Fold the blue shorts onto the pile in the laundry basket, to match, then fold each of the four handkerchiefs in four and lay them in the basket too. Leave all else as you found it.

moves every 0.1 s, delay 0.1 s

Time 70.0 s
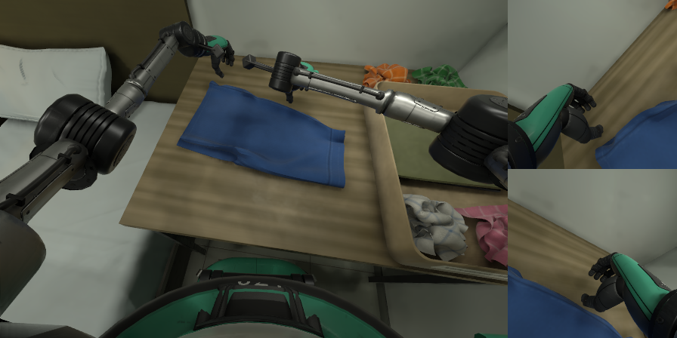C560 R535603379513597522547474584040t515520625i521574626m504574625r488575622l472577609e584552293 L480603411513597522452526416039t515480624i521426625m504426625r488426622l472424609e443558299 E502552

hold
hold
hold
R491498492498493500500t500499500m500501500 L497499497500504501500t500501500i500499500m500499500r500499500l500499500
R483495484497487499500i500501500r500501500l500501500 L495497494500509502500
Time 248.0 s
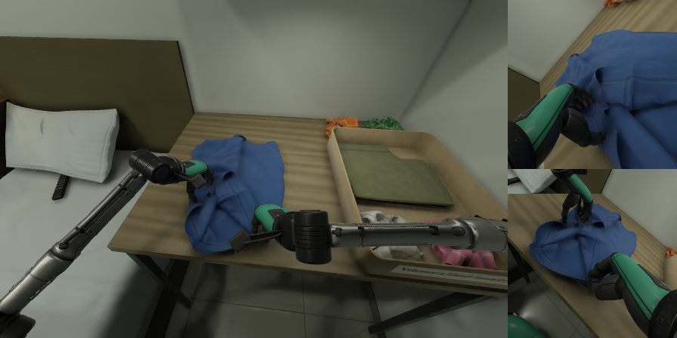C544 R507613308483598496477500597000t515549621i523557626m503558626r488549621l472551609e607556277 L465616350501600504462504408061t515492624i521415625m504415625r487415621l473414610e410587256 E500535

Lt501490500i500505500m500503500r500505500
Li500505500m500503500r500504500l500503499
Lt500496500i500504500m500503500r500505500l500503500
Li500503500m500503500r500505500l500504500
Lr500503500l500502500
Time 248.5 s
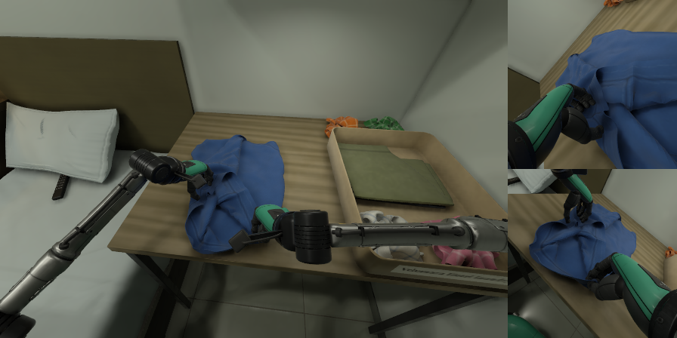C544 R507613308483598496477500597000t515549621i523557626m503558626r488549621l472551609e607556277 L465616350501600504462504408046t516481624i521421625m504419625r487422622l472420609e410587256 E500535

Lt500501500i500501500m500502500r501500500l500499500
Lt499503500r500498500l500497500
Lt499502500i500501500r500499500l500499500
Lt500499500r500503500l500503500
Lt500493500i500503500m500502500r500504500l500505500
Lt501488499i500506500m500503500
Lt501487498i500507499m500503499r500502500
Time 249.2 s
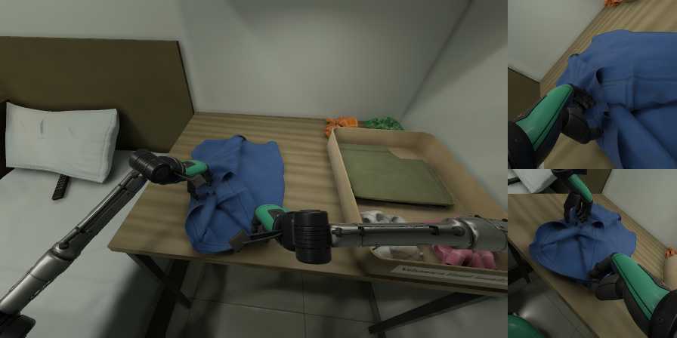C544 R507613308483598496477500597000t515549621i523557626m503558626r488549621l472551609e607556277 L465616350501600504462504408042t515480624i521423625m504422625r488425622l472424609e410587256 E500535

Lt501486497i500509499m500505499r500503500l500503500
Lt500493498i500505499r500504500l500504500
Lt500498500m500504500r500505500l500504500
Lt500502501r500504500l500504500
Lt500503501r500503500
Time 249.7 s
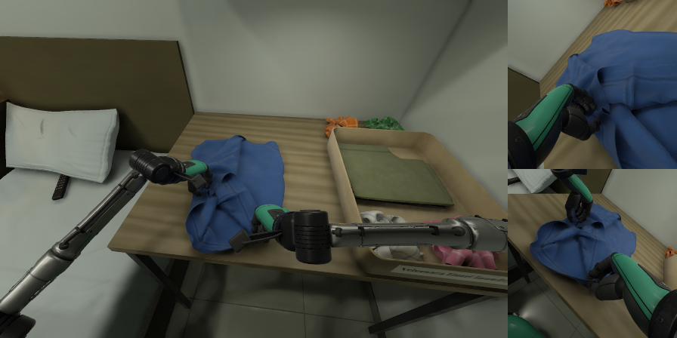C544 R507613308483598496477500597000t515549621i523557626m503558626r488549621l472551609e607556277 L465616350501600504462504408023t516467622i521431624m504427624r488430622l472428609e410587256 E500535

Lr500503500l500502500
Lt500496499i500503500m500503500
Lt500493499i500504500l500501500
Lt501485496i500508499m500505499
Lt502482494i500510498m500506499r500502500l500502500
Lt502484494i500510498m500507499r500503500l500503500
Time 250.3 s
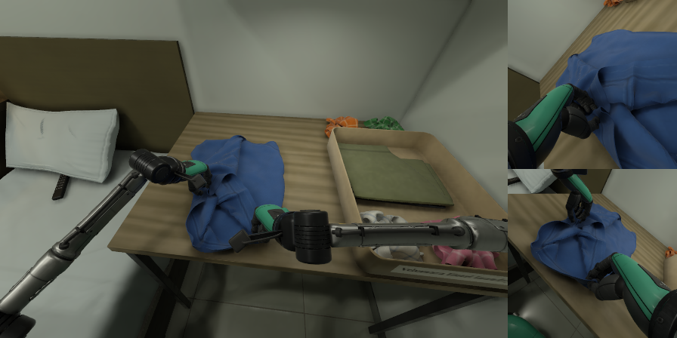C544 R507613308483598496477500597000t515549621i523557626m503558626r488549621l472551609e607556277 L465616350501600504462504408011t516460621i521437624m504431624r488433622l472431609e410587256 E500535

Li500507498m500506499r500504500l500504500
Lt501492497i499507498m500504499r500504500l500504500
Lt501491497i499508498m500503500l500504500
Lt501487495i499511497m500504500r500503500
Lt502486494i500512496m500504499l501502500
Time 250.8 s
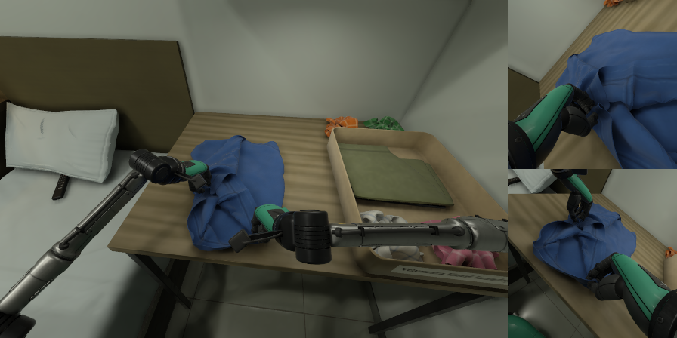C544 R507613308483598496477500597000t515549621i523557626m503558626r488549621l472551609e607556277 L465616350501600503462504408001t516455620i520439624m504438624r488438622l472437609e410587256 E500535

Lt503480490i500516494m500506498r500503500l501503500
Lm500506498
Lt503478488i499518493m500506498r500502500
Lt503477488i498519493m501506498r500502500l500502500
Lm501507498
Lt503477487i499520492r500502500l500502500
Lt503476487i500522492r500502500l500502500
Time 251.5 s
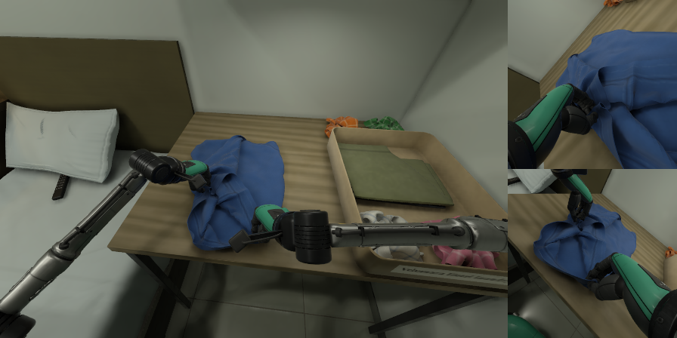C544 R507613308483598496477500597000t515549621i523557626m503558626r488549621l472551609e607556277 L465616350501600504462504408000t516453620i520438625m505442624r487443622l473441609e410587256 E500535

Lm500507497
L499495498500502499500r500502500l500502500
L498489497500505499500t503476486i497522491m500508497
L498485497500507500500t504476486l500502500
L498483497501508500500r500501499
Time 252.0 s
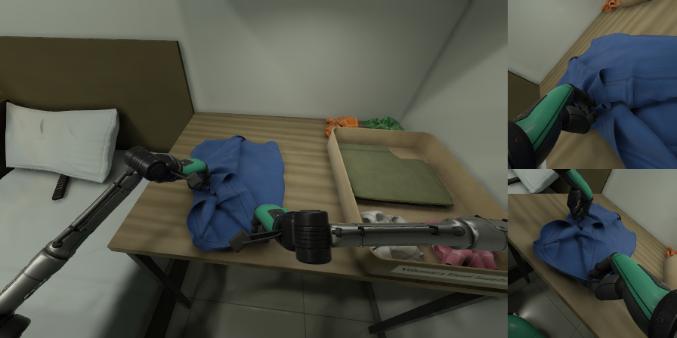C544 R507613308483598496477500597000t515549621i523557626m503558626r488549621l472551609e607556277 L464613349502600504458504410000t515452620i521439626m504443624r487445622l473443610e409586256 E500535

L498483496501508499500
L497483496501508499500i500523491r500501500
L498487497500506500500
hold
Lt506475486m501508497r500501500
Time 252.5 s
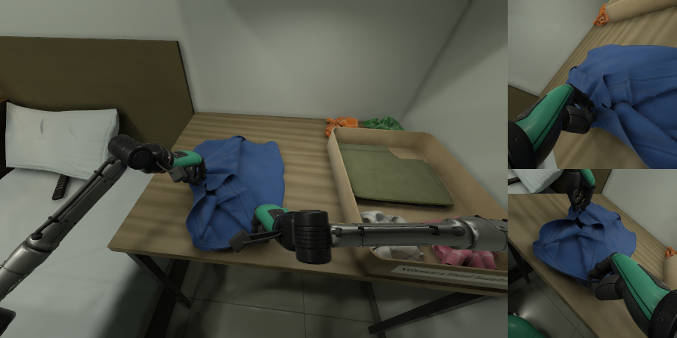C544 R507613308483598496477500597000t515549621i523557626m503558626r488549621l472551609e607556277 L463606348503600505446505416000t514452620i518439626m504443624r487446622l473444610e405582257 E500535

Ll500501500
hold
Li501524490m500508496r500502499
hold
Lt505474485
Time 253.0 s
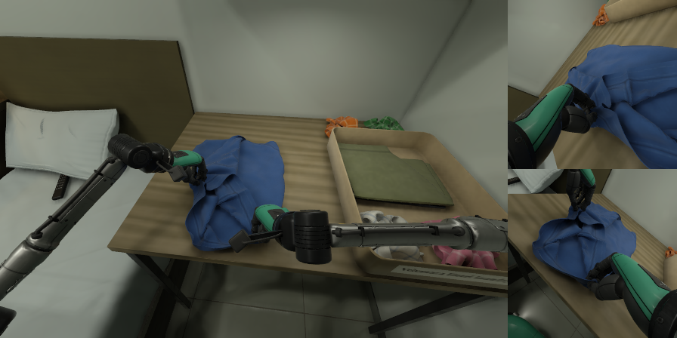C544 R507613308483598496477500597000t515549621i523557626m503558626r488549621l472551609e607556277 L463606348503600504446505416000t515451620i524441626m504443625r487446622l473445610e405582257 E500535

Li493520491m501509496l500501500
hold
Lr500501500
Li501522490
hold
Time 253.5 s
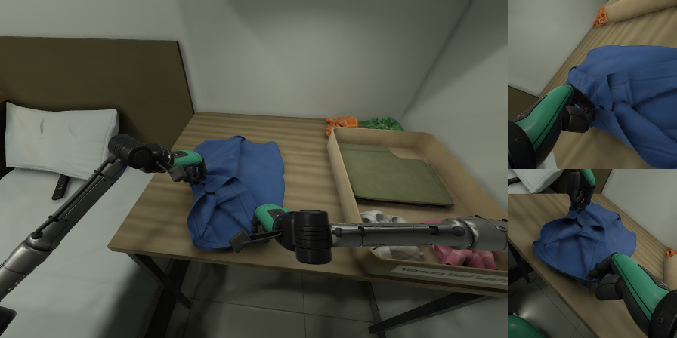C544 R507613308483598496477500597000t515549621i523557626m503558626r488549621l472551609e607556277 L463606348503600504446505416000t511450620i518441626m503442625r487447622l473446610e405582257 E500535

Li501522490
hold
hold
R501499499 L494491495501504499500
R502499499 L488483491503508498500
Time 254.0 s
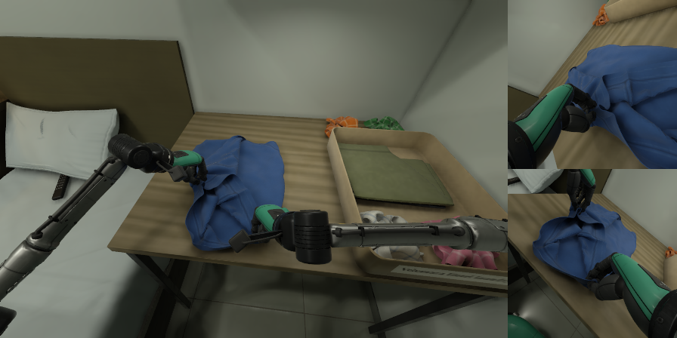C544 R507613308483598496477500597000t515549621i523557626m503558626r488549621l472551609e607556277 L463606347503600504446505416000t513450620i523442626m504441626r487447622l473446610e405582257 E500535

R502498499 L485478489504510497500
R502498499 L486479489503510497500
R502498499 L486479490502510497500
R502499499 L486480489502511497500
R504499500 L483486486503511497500
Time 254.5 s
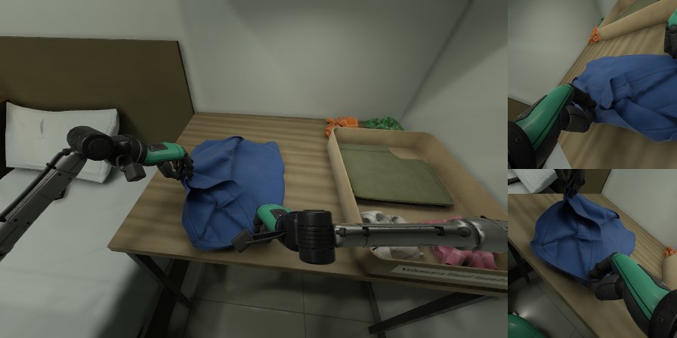C544 R508612308482598496477500597000t515549621i523557626m503558626r488549621l472551609e608556276 L456595342509599509432513428000t514450620i523442626m504441626r487447622l473446610e398577252 E500535

R505498500 L480493482503512497500
R506498500 L479496480502512496500
R506499500 L479496480502512496500
R506499500 L479496480502512496500i496521491
R506499500 L480497480502512496500
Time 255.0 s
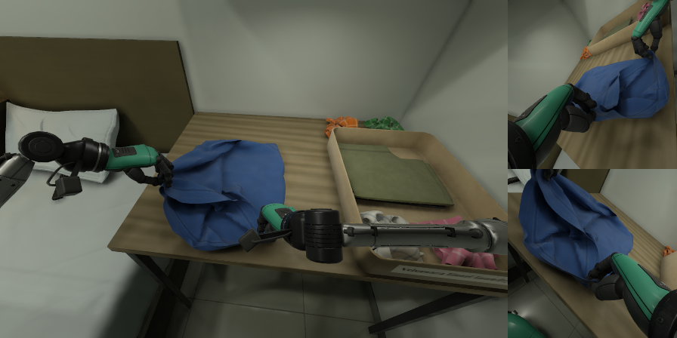C544 R511612308483598496477500597000t515549621i523557626m503558626r488549621l472551609e611555275 L446591333518598512419522445000t514450620i524442626m504441626r487447622l473446610e391573241 E500535

R506499500 L482502481502511496500
R506500500e504494498 L485508482501510496500m500511495r500502500l500501500
R506500500e504494498 L486512482501509496500
R506499500 L486513483501509496500
R506499500 L486512483501509496500
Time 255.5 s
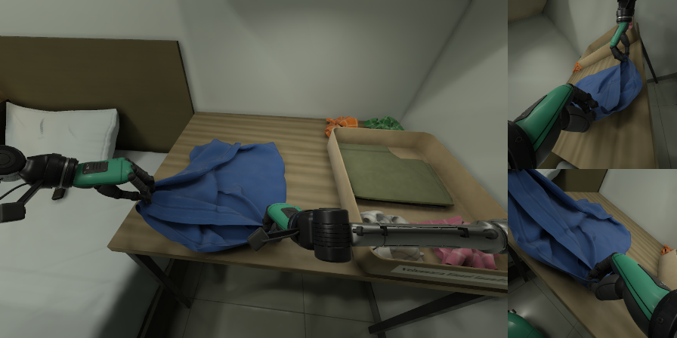C544 R514611308483598496477500597000t515549621i523557626m503558626r488549621l472551609e613553273 L438594323527595512413530462000t514449620i526445625m503442626r487448622l473447610e389574232 E500535

R506500501 L488512483501509496500
R505500500 L490515486501508497500
R504501500500500499500 L493517491500506498500
R503501500 L495517494500504498500
R503501500 L496516495500503498500
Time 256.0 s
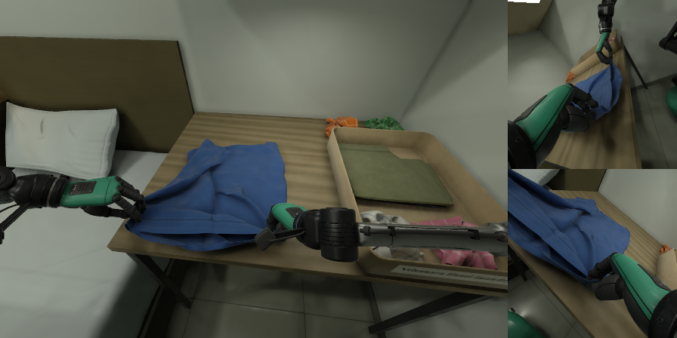C544 R516612308483598496477500597000t515549621i523557626m503558626r488549621l472551609e615552271 L433601316535593510410536474000t514449620i526445625m503442626r487449622l473447610e391577227 E500535

L497510496
hold
R501500500
hold
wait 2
R502484506502499501500 L501486506498499498500
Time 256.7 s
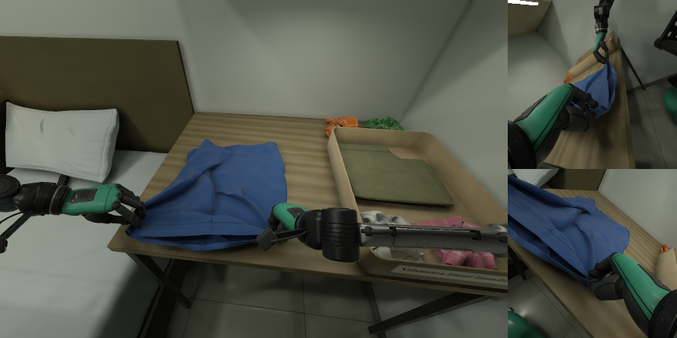C544 R517612308483598496477500597000t515549621i523557626m503558626r488549621l472551609e616552270 L432605315536593509410537476000t514449620i526445625m503442626r487449622l473447610e392578226 E500535

R504467512504499501500 L503472513497498496500
R505459516505499501500t502511495i498487495 L504465516497497495500
R505461515504499501500t502509496 L504466515496496495500
R505461516504499501500i498488496e506481498 L504467514496496495500
R505461515505498501500 L503466515496496494500
